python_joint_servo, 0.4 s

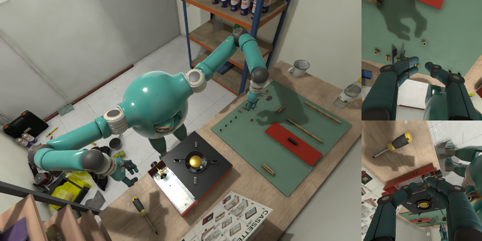R joints 127 106 -72 126 -53 89 63, 359 -262 201, 7 26 -96, -98 19 -2, 17, tips 0 -18 145, 12 17 147, -12 16 146. L joints 102 125 -70 127 -67 90 -39, 319 424 114, -1 0 -100, 40 -92 -1, 12, tips 0 15 145, 12 -14 147, -12 -14 146. Torso joints 410. Base. Camera 719 -118 972, -53 18 -83, 49 86 -13
right.servo_j([2.214, 1.846, -1.265, 2.193, -0.920, 1.554, 1.108])
right.gripper.move(0.017)
right.move_thumb(0.000, -0.018, 0.145)
right.move_index(0.012, 0.017, 0.147)
right.move_middle(-0.012, 0.016, 0.146)
left.servo_j([1.775, 2.181, -1.216, 2.223, -1.168, 1.563, -0.672])
left.gripper.move(0.012)
left.move_thumb(0.000, 0.015, 0.145)
left.move_index(0.012, -0.014, 0.147)
left.move_middle(-0.012, -0.014, 0.146)
torso.move(0.410)
base.move(0.000, 0.000, 0.000)

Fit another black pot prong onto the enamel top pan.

right.servo_j([2.215, 1.845, -1.264, 2.193, -0.921, 1.556, 1.109])
right.gripper.move(0.018)
right.move_thumb(0.000, -0.017, 0.145)
right.move_index(0.012, 0.018, 0.147)
right.move_middle(-0.012, 0.017, 0.146)
left.servo_j([1.731, 2.367, -1.359, 2.157, -1.197, 1.470, -1.060])
left.move_index(0.012, -0.013, 0.147)
